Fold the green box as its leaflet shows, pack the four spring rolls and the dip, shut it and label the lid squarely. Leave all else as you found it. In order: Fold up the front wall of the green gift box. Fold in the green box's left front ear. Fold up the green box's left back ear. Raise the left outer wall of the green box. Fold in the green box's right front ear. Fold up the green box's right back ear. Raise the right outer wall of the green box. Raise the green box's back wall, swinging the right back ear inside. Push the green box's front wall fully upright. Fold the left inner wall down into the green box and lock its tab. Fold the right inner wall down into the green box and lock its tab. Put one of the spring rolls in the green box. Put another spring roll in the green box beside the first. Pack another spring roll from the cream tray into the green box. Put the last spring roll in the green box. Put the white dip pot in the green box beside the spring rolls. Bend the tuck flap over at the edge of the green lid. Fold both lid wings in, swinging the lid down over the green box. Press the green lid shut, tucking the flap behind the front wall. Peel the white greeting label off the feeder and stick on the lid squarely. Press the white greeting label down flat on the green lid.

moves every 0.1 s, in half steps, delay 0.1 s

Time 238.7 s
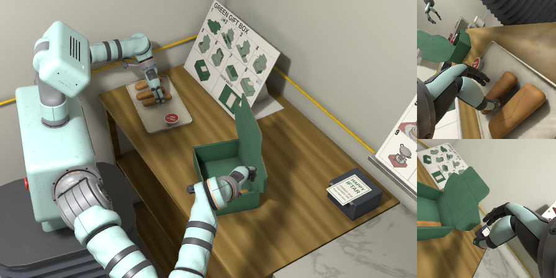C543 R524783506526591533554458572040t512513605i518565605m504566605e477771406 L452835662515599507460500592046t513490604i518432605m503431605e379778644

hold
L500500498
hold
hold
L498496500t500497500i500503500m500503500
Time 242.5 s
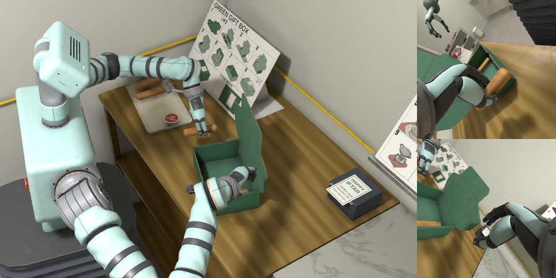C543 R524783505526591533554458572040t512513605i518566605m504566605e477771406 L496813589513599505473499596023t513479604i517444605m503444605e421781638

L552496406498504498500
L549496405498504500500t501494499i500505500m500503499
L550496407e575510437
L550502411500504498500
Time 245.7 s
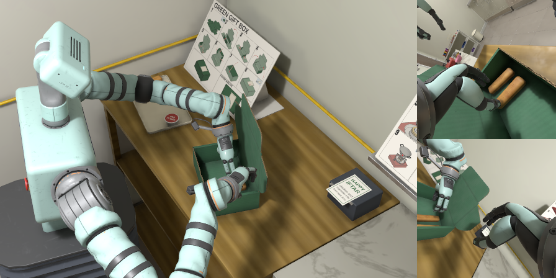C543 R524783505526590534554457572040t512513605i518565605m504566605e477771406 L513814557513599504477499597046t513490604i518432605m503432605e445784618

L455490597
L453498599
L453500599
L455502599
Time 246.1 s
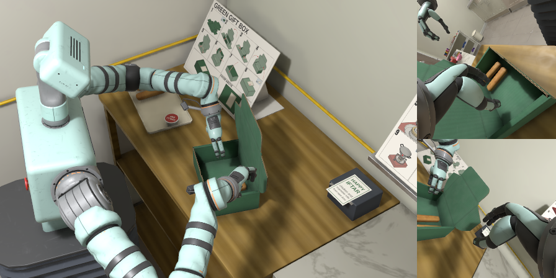C543 R524783505526591534554457572040t512513605i518565605m504566605e477771406 L504813578514599503477500597046t513490604i518432605m503431605e431783631

L455502599
L453502597
L451502595e436490533
L450502593502498502500e435490527
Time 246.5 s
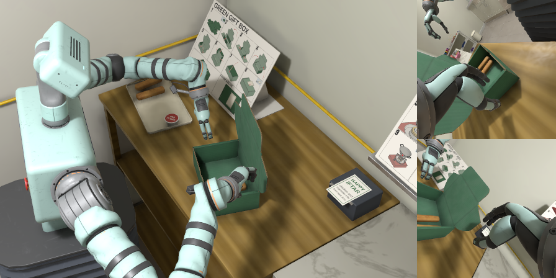C543 R524783505526591534554457572040t512513605i518566605m504566605e477771406 L494814599514599503477500597046t513490604i518432605m503431605e416781640

L446504590504494501500
L442506589504492501500
L439508585506492501500
L439508585506492501500
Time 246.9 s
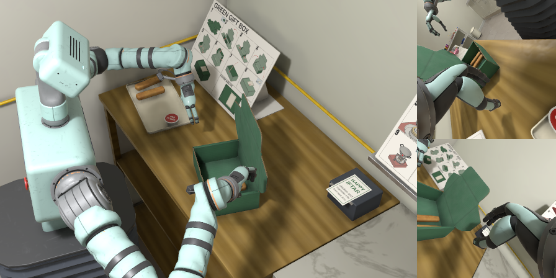C543 R524783505526591534554457572040t512513605i518565605m504566605e477771406 L480816621513599507471497596046t513490604i518432605m503431605e401777645

L439506585506492501500
L439506585506492501500
L439508583506492501500
L439508583506492501500
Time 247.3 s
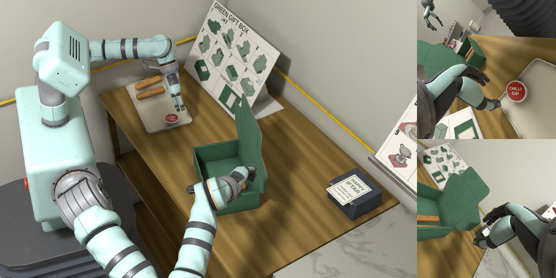C543 R524783505526591534554458572040t512513605i518565605m504566605e477771406 L469818638512599512466493594046t513490604i518432605m503431605e386771647

L439506583506492501500
L439506585506492501500
L441508585506492501500
L441508583507492503500
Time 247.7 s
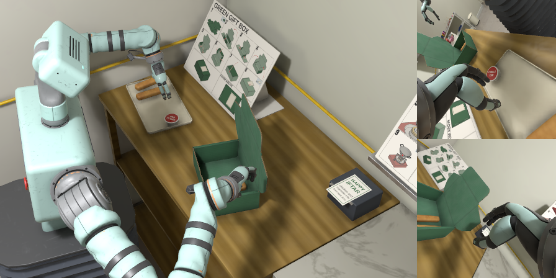C543 R524783505526591534554458572040t512513605i518565605m504566605e477771406 L456820657511598516460490591046t513490604i518432605m503431605e377767647

L439506583507490503500
L444506576504492501500
L465502546504496501500
L488498514
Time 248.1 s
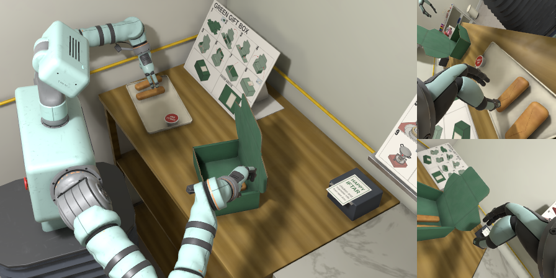C543 R524783506526591533554458572040t512513605i518565605m504566605e477771406 L445821672510598519456487589046t513490604i518432605m503431605e373766647

L498496500
hold
L500504498
L498538500496498499500
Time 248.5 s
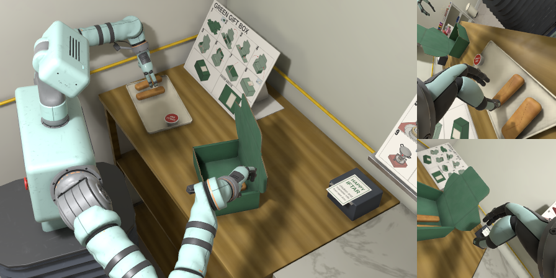C543 R524783505526591534554458572040t512513605i518565605m504566605e477771406 L445822673509598520456486589046t513490604i518432605m503431605e373766647

L496566503493498497500
L496558501495500497500
L498532498
L497518496
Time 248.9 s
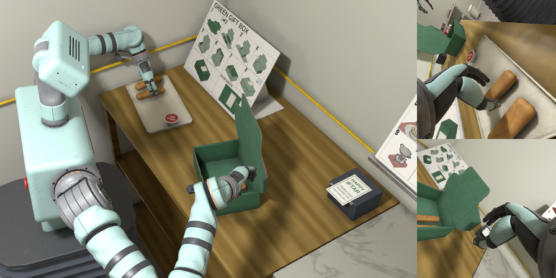C543 R524783506526591533554458572040t512513605i518565605m504566605e477771406 L444834673511598516455490589046t513490604i518432605m503431605e376774645

L497514496
L498508498
hold
hold
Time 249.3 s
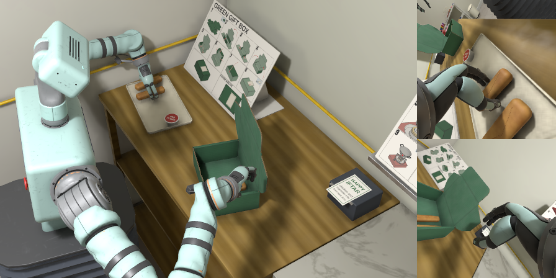C543 R524783506526591533554458572040t512513605i518565605m504566605e477771406 L444836673511598517455490589046t513490604i518432605m503431605e376776644

L500496498
Lt500497500i500503500m500502500
L500496498502500500500t500494500i500505500m500505500
L500496498502500502500i500505500
L498496498502500502500t500495500i500505500m500505500
L498498498504500501500t500496500i500505500m500504500
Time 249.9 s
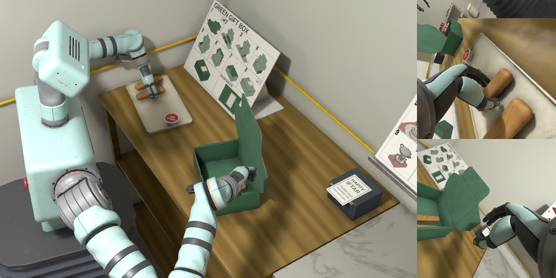C543 R524783506526591533554458572040t512513605i518565605m504566605e477771406 L444836673510598518455489589036t513485605i518436605m503436605e376775644

Lt500496500i500505500m500504500
L500496498502498502500t500496500i500505500m500504500
L500496498t500496500i500505500m500504500
Lt500501500i500499500m500504500
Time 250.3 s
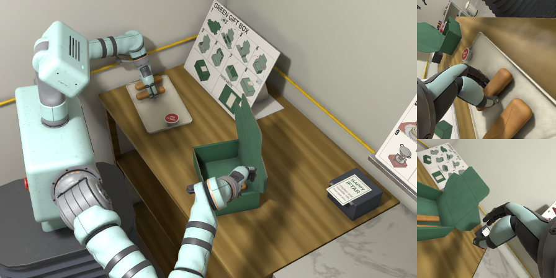C543 R524783506526591533554458572040t512513605i518566605m504566605e477771406 L444836673509598520455486588029t513482605i518441605m503440605e376775644

Li500499500m500505500
Lt500495499i500503499m501500500
Lt500490498i500506499
hold
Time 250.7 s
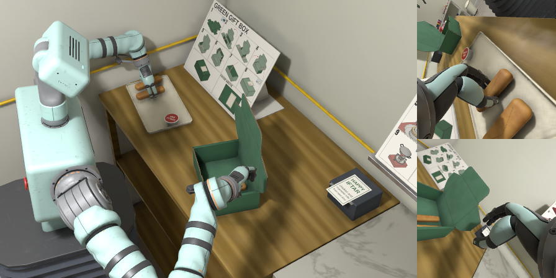C543 R524783506526591533554458572040t512513605i518566605m504566605e477771406 L444836673509598520454486588027t513482605i518442605m503442605e376775644

Lm500501499
Lt501494499i500505499m500503499
hold
hold
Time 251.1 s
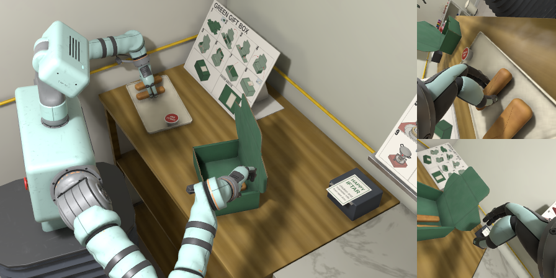C543 R524783506526591533554458572040t512513605i518565605m504566605e477771406 L444836673509598520454486588025t513479604i518443605m504442605e376775644

L499452496
L504412489
L520418460500504500500
L536444433498506498500
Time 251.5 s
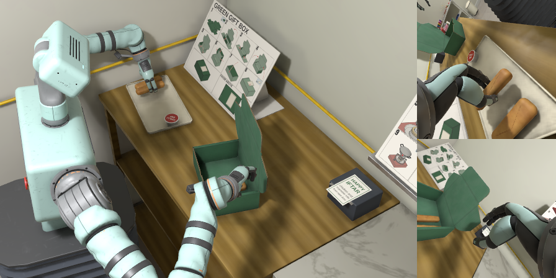C543 R524783506526591533554458572040t512513605i518566605m504566605e477771406 L446825672509598520455486588024t513479604i518443605m504443605e373767646

L548466419496506499500
L553480412496506499500
L552486410496506499500
L552486410494506499500
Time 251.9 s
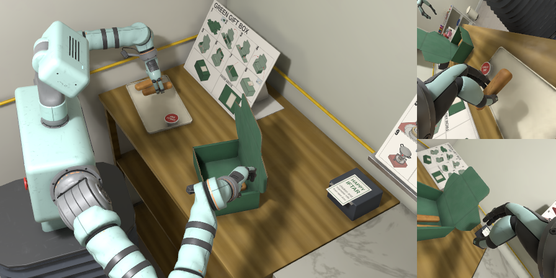C543 R524783506526591533554458572040t512513605i518565605m504566605e477771406 L456819654510598518459488590023t513479604i518443605m504443605e377767647

L552486408494506499500
L552486408496506499500
L552486408496506499500
L554486408496506499500
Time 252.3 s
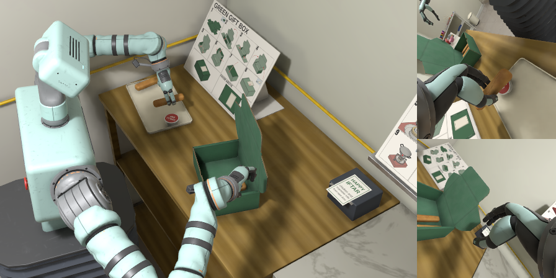C543 R524783505526591533554458572040t512513605i518566605m504566605e477771406 L467817635511598515463490592023t513479604i518444605m504443605e386770647

L554486410496506499500
L552486410496506499500e565532489
L550486411496504499500
L550486411496506499500
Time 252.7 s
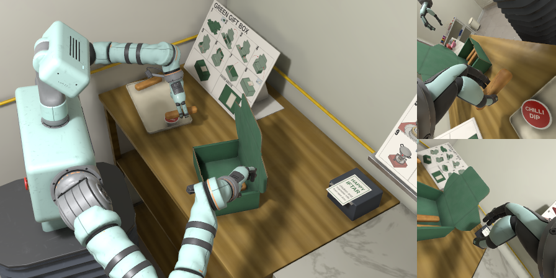C543 R524783505526591533554458572040t512513605i518566605m504566605e477772406 L481814612511599511467493594023t513479604i518444605m504443605e400776646

L552488410496506499500
L552488410495506497500
L554490412495506497500
L555494414496504499500
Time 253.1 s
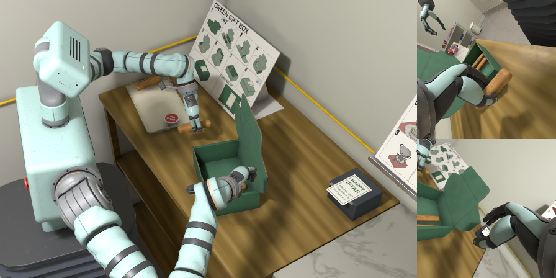C543 R524783505526591533554458572040t512513605i518565605m504566605e477771406 L491813595512599509471495596023t513479604i518444605m504443605e417780640

L557494414496504499500
L557496416496506499500e578518447
L555496416496506499500e575516441
L553502418496504499500
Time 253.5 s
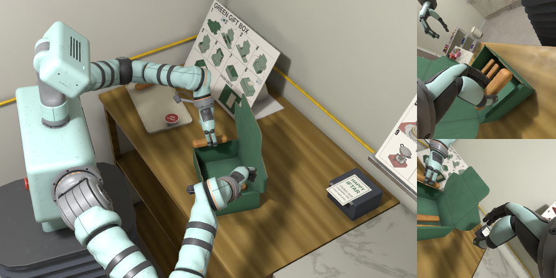C543 R524783505526591533554458572040t512513605i518566605m504566605e477771406 L504813576512599505475498597023t513479604i518444605m504443605e434783629

L542532436498504498500t501494499i500505499
L527564457
L513586480
L502592498
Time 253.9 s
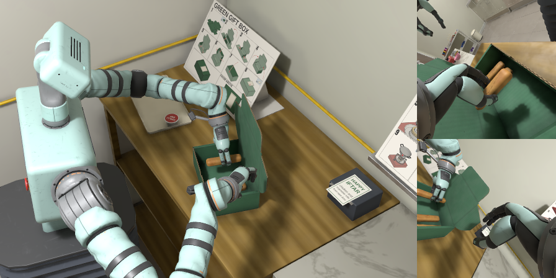C543 R524783505526591534554458572040t512513605i518565605m504566605e477771406 L513822563512599504477499597023t513478604i518444605m504443605e441789618

L494568503
L496536501500500498500
L499514492
L503504481
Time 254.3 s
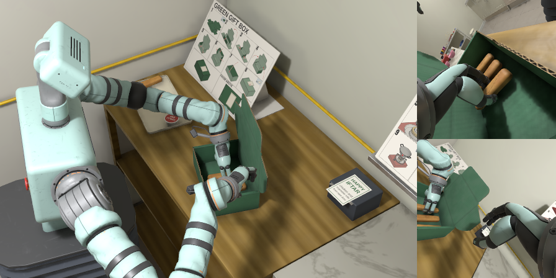C543 R524783505526591534554458572040t512513605i518565605m504566605e477771406 L513835563513599503477500597022t513478604i518444605m504443605e439794615

L504502477
L503504479
L500504490
hold
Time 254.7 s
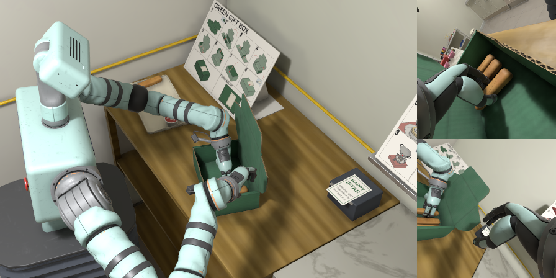C543 R524783505526591534554457572040t512513605i518566605m504566605e477771406 L514836559513599503477500597022t514478604i518444605m504444604e440794613

hold
hold
Lt501497499i500502499
L496498503t500501500i500501500
